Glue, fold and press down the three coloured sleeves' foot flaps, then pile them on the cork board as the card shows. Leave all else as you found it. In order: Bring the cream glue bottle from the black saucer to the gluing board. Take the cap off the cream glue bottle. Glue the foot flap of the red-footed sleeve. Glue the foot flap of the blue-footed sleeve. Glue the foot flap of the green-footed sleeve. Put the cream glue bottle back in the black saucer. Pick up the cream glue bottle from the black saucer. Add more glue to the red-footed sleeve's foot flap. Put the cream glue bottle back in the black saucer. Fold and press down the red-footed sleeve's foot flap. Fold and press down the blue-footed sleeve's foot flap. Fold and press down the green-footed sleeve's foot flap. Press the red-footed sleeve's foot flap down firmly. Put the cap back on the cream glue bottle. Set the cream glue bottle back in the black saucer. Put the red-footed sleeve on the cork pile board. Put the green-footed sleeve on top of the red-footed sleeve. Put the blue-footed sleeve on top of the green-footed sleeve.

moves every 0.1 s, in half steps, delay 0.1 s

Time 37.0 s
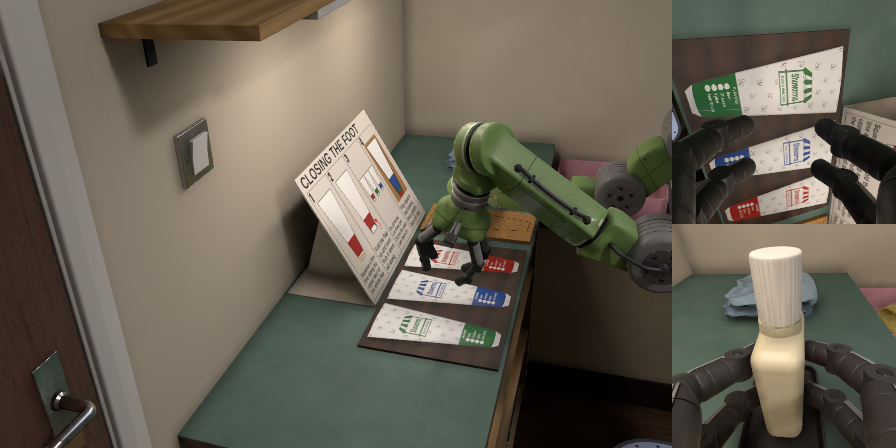C528 R579682652525534591596500473022t518482646i518520646m482520646r482482646e638660573 L541661514482596522418473550044t518530647i518470647m482470647r482530647e616639478

R499470431500480500500 L552492567482566508500
R498490403500468500500 L549490568482568508500
R498502392501464498500 L548490567485568507500
R496504391503462499500 L548490567485568506500
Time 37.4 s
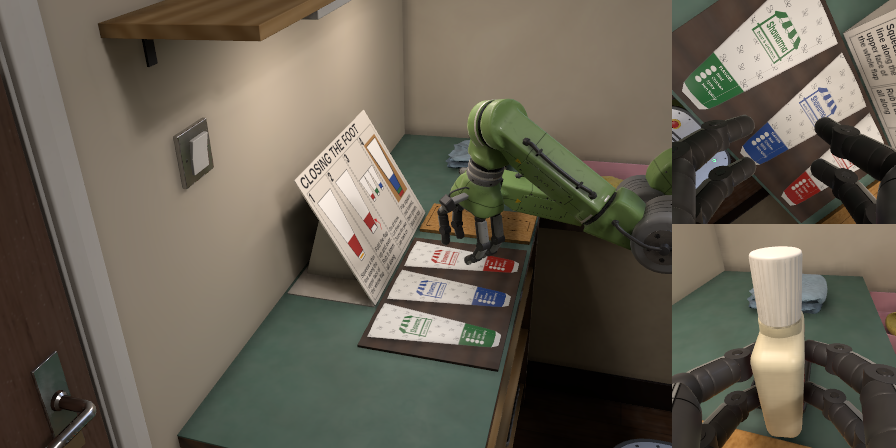C528 R578679633505535594600500494022t518482646i518520646m482520646r482482646e650667564 L552659529485597517455478587044t518530647i518470647m482470647r482530647e620634484

R496506391502462501500 L546490566485568506500e503484531
R496508391500462500500e536514483 L544490565487568507500e500486534
R494506390500462500500e558516482 L543490567488568505500e500480534
R496506391500460500500e558516486 L542488569487568502500e498472538
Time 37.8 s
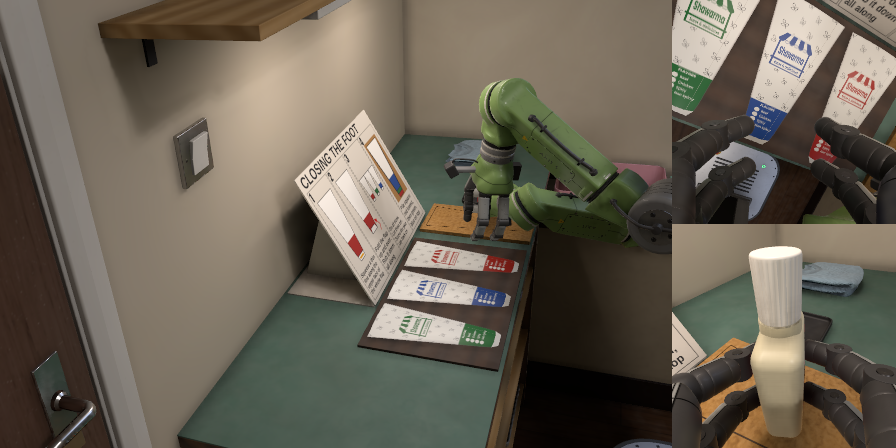C528 R575681606475534590596500527022t518482646i518520646m482520646r482482646e665672558 L562657546490599512513489599044t518530647i518470647m482470647r482530647e621630491

R496506391500462500500 L540486568487570502500
R495506392500462500500 L540486568490570501500
R495508392500462500500 L539488567490568501500
R496508395500462500500 L535488565490566501500
